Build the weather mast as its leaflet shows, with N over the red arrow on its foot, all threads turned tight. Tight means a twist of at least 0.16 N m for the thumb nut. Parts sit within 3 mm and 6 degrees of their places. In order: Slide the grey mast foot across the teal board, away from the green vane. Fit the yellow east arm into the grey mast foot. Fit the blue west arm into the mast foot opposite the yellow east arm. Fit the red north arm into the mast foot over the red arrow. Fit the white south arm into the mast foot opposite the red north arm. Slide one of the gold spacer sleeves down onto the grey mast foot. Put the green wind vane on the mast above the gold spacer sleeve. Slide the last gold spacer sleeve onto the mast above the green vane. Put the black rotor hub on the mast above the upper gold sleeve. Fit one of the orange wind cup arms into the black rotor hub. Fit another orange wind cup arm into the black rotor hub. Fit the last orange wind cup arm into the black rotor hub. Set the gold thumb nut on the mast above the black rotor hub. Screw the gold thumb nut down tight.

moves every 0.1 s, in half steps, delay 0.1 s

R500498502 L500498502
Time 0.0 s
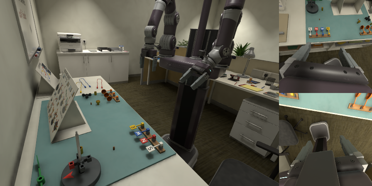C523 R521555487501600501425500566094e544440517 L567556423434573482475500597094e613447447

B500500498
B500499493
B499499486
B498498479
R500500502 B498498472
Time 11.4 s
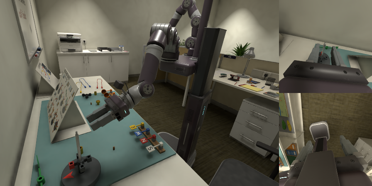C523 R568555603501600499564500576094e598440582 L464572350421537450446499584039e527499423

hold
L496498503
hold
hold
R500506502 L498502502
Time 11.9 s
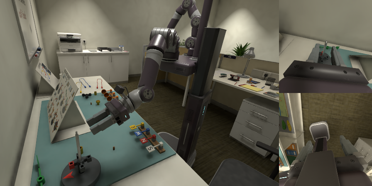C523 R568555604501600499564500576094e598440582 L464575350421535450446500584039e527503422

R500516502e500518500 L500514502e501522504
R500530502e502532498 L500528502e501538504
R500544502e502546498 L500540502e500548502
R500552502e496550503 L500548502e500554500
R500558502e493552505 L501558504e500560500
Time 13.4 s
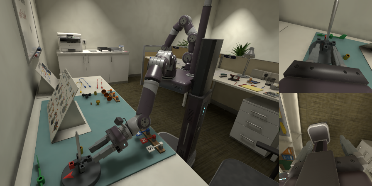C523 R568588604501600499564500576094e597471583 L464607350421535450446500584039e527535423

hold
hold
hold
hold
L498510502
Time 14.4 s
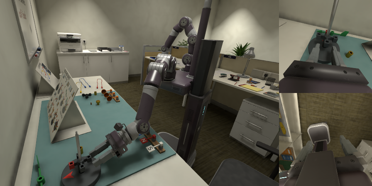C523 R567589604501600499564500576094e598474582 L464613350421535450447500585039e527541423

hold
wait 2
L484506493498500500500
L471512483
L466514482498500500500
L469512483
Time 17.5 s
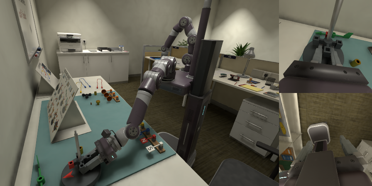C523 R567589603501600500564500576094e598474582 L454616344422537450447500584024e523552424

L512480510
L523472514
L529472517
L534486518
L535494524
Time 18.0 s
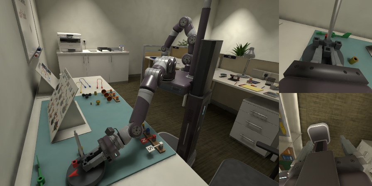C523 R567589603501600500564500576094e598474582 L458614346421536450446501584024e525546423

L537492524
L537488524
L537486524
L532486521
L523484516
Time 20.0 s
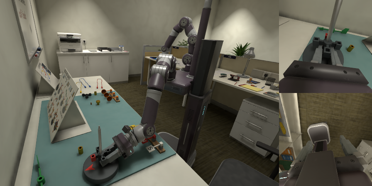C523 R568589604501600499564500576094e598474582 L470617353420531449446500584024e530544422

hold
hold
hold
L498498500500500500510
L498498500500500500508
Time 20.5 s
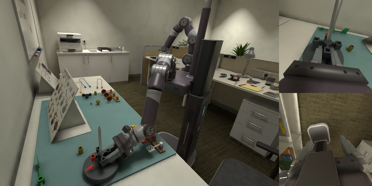C523 R567589604501600499564500576094e598474582 L470617353420531449446500584027e531544422

hold
hold
L498502502
L499510504501500496500
L497516505503502493500
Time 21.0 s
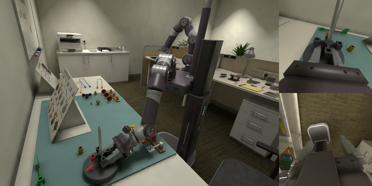C523 R568589604501600499564500576094e598474582 L470617352420531448446500584031e531544422

L497516507503502493500
hold
R500500502
hold
L510506512
L531500525
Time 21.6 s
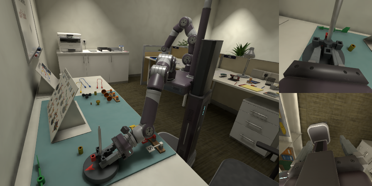C523 R568589604501600499564500576094e598474582 L469618352420533449447501585032e530545422

L554490541505500495500
L568482553508500486500
L574484560514498473500
L571490569525498455500
L568496573532498440500
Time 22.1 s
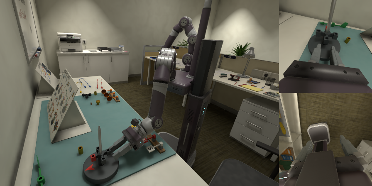C523 R568589604501600500564500576094e598474582 L483615362425543450446502584032e536530423

L564500576535498433500
L559498569534496437503
L546496551524496453500
L533498537515498469500
L527500536512500476500
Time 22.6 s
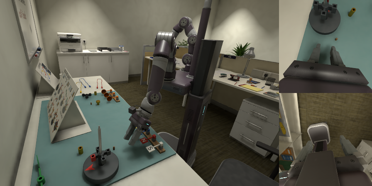C523 R567589604501600500564500576094e598474582 L498613378460585465445508583035e533504433

L527498536512500478500
L525498536513498479500
L525498536513498479500
L531494547512498476500
L538490568514500473500
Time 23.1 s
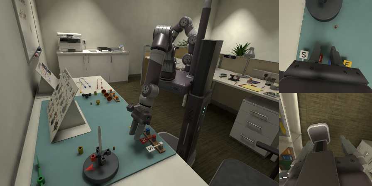C523 R568589604501600499564500576094e598474582 L503612386475593474446509584035e531500435

L544488586514500473503
L546484601510498478500
L545480618505500485500
L533482606
L519488576
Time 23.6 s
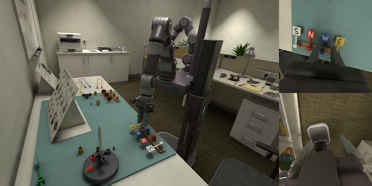C523 R567589604501600500564500576094e598474582 L515608411494598482448513585038e531487447

L513496552502500500500
L510500545
L510498543498500500500
L510496545496500503500
L512494547
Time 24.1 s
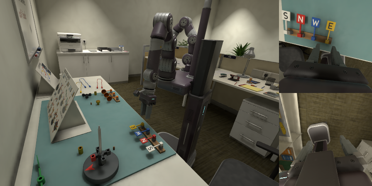C523 R567589603501600500564500576094e598474582 L517606421494598482448512585038e533485455

L516492568504502501500
Re498500500 L522488604508502501503e522478565
L526484623517502495500e516474566
Re498496502 L529484629532502484500e501472538
L522494602533502482500e483486509
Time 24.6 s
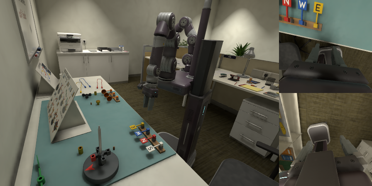C523 R567589604501600500564500576094e598473582 L522603443493599486449508586041e539481471

L513510561524500486500e480502491
L507514529515500491500
hold
hold
L502498502
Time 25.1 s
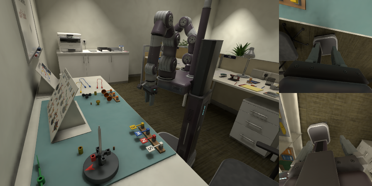C523 R567589604501600499564500576094e598473582 L525604458504600504450498587041e535480471

B499504500
B495515500
B491529500
B487542500
B484551501
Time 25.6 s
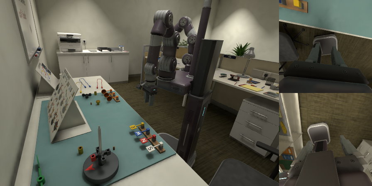C523 R566589600501600499565501576094e595473577 L523604453503600504450499587041e533480465

B482556501
B482556500
B484552500
B487543500
B490531500
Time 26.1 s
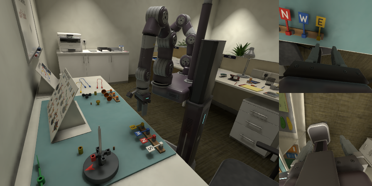C523 R553589570501600500564500577094e584473549 L511604424504600504450498587041e522480438

B494516500
hold
hold
hold
hold
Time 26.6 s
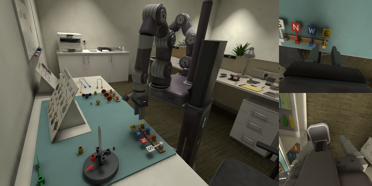C523 R551589563501600499564500576094e580473541 L509604417503600504450498587041e519480430

L497502496
hold
hold
hold
hold
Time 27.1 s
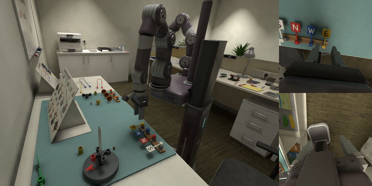C523 R550589563501600500564500577094e580473541 L508604417504600504450498587041e518481430

hold
R500498500 L500498500
R500490500e500490500 L500490500e500490500
R500476502e500476500 L500476502e500476500
R502462502e500462500 L502462502e500462500
R502450502e504454497 L502450500e503452504
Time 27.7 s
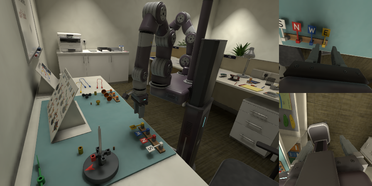C523 R550585563501600499564500577094e581471541 L508601417503600504450498587041e519478430

R500444500e507452495 L502444500e505448507
R500448500e505454495 L500446500e505450505
R500456502e500456500 L500454502e500456500
R500458502e498456502 L500456502e500458498
R500458500e498456500 L500456502e500458498
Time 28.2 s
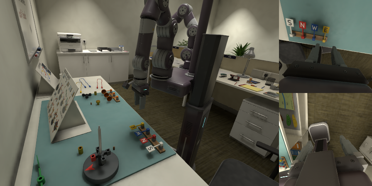C523 R550572563501600499564500577094e582459540 L508587417503600504450498587041e519465431

R502456500e500456500 L500456500e500458500
R502456500e500456500 L502458500e500458498
R500462502e496458503 L502462502e497460494
R500472502e489464508 L502472502e492468489
L500484502e495482493
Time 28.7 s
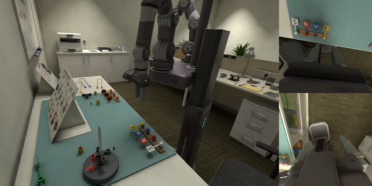C523 R550561563501600499564500577094e581447540 L508577417503600504450498587041e519454431

hold
L500498500
hold
hold
L502528500
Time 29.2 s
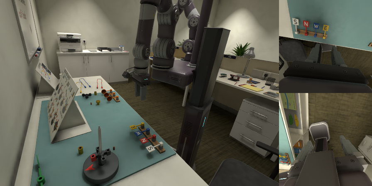C523 R550561563501600499564500577094e580445541 L508576417504600504450498587041e518452430

L502560500498502502500
Re498500500 L502590500e465576453
L502606500
L502608500
L502598502
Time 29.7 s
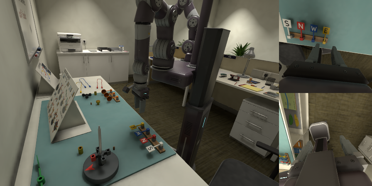C523 R550560563501600499564500577094e580445541 L508597416503600504451498587041e511467419

L502580502
L502556502
L500526502
L500506502
hold
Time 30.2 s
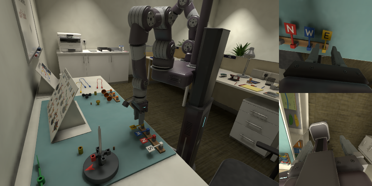C523 R550560563501600499564500577094e580444541 L508612416503600504451498587041e504486410

hold
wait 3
L500500500
hold
hold
hold
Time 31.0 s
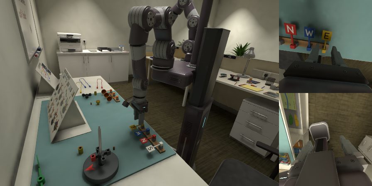C523 R550560563501600499564500577094e580444541 L508612416503600504451498587041e504486410

L500510498498500500497
L499524496
L500530498498500500494
L500526500500500502487
L500520500
L502516500
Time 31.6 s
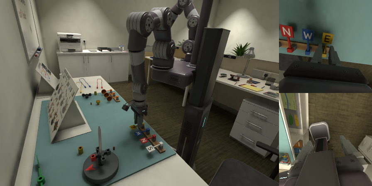C523 R550560563501600499564500577094e580444541 L508618415502600503451499587025e503492409

hold
L500500502
L500498502
L500498502498500500475
hold
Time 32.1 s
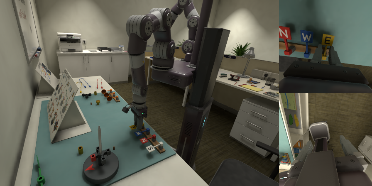C523 R550560563501600499564500577094e580444541 L508620415502600503451498587025e503494408

hold
hold
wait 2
L500474500
L495448497500504500500
L478444479500522500500
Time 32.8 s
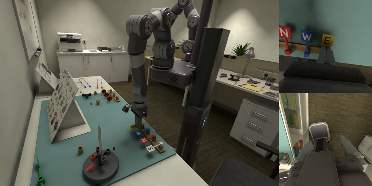C523 R550560563501600499564500577094e580444541 L508619415502600502451499587004e503492409

L459452461500542502500e493454505
Re502500498 L438458436495570505500e483460495
L424460414490590510500
Re503504495 L421450408487596508500e501466508
L424438406487594504500e504464510
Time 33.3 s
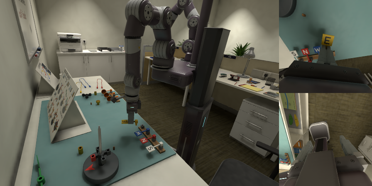C523 R550561563501600499564500577094e580445541 L495606403499600498497502600004e501480410

L425444410494594499500e495480495
L421458410501592494500e482502481
L425480418505584491500e472526470
L437498428505570493500e470540469
Re500500500 L462518458503542495500e480544477
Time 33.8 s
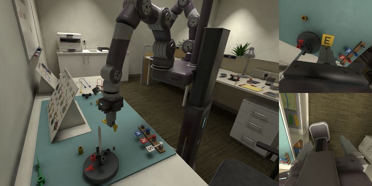C523 R550560563501600499564500577094e580444542 L475594379498600497572503569004e499477407

L487530486502518500500
L500522502
L503510504
hold
hold
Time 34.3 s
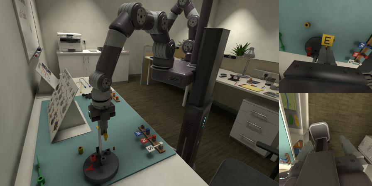C523 R550560563501600499564500577094e580444542 L469599373500600500584501554004e495485404

hold
hold
hold
hold
L492502491
L482504481
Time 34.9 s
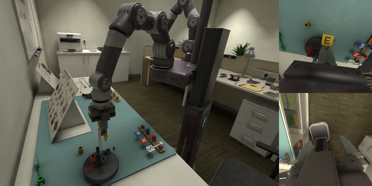C523 R550560563501600499564500577094e580444542 L469599373500600500584501554004e495485404

L477506476498500500500
L477506476
L482510481
L487510486
L495506495
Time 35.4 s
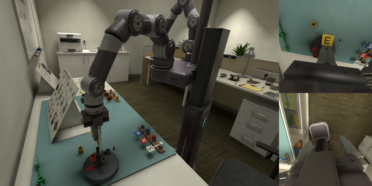C523 R550560563501600499564500577094e580444542 L464602367500600499584501554004e493491401

L500500500500498500500
hold
L502498500
hold
L502502500
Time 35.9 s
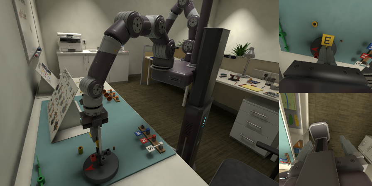C523 R550560563501600499564500577094e580444542 L463603366500600499584501555004e492492401

L500506502
L500508502
L500508502
L502510502
L502514500
